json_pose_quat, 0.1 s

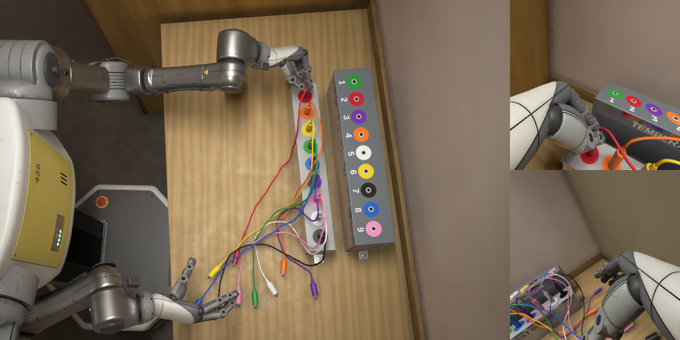R 407 -112 213, 54 67 -50, 78 -63 0, 104, tips 9 -10 133, 25 112 135, 7 113 135, -11 113 131. L 627 384 156, 50 -51 -70, -70 -72 3, 0, tips 17 -42 134, 18 -55 135, 7 -47 73, -11 -44 64. Base. Camera 512 -169 1460, -1 24 -97, 100 2 -1
{"right": {"position": [0.407, -0.112, 0.213], "rotation": [0.214, -0.783, -0.374, -0.449], "gripper": 0.104, "thumb": [0.009, -0.010, 0.133], "index": [0.025, 0.112, 0.135], "middle": [0.007, 0.113, 0.135], "ring": [-0.011, 0.113, 0.131]}, "left": {"position": [0.627, 0.384, 0.156], "rotation": [0.158, 0.857, -0.340, 0.352], "gripper": 0.000, "thumb": [0.017, -0.042, 0.134], "index": [0.018, -0.055, 0.135], "middle": [0.007, -0.047, 0.073], "ring": [-0.011, -0.044, 0.064]}, "base": [0.000, 0.000, 0.000]}

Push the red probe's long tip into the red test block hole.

{"right": {"rotation": [0.215, -0.783, -0.374, -0.449]}, "left": {"position": [0.625, 0.386, 0.155], "rotation": [0.158, 0.858, -0.340, 0.351], "thumb": [0.021, -0.071, 0.121], "index": [0.025, -0.025, 0.120], "middle": [0.007, -0.047, 0.070], "ring": [-0.011, -0.045, 0.061]}}
